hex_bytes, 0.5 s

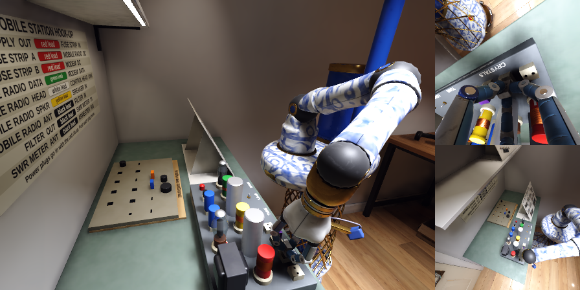R 172 409 359, -14 97 19, -73 3 -68, 9, tips 0 -13 146, 10 6 144, -12 5 145. Base. Camera 497, 1 40 92, 100 -3 0

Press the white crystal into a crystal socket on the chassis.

7E68057A1800800800FFF8007488768BA86C89571C8808AC800800800
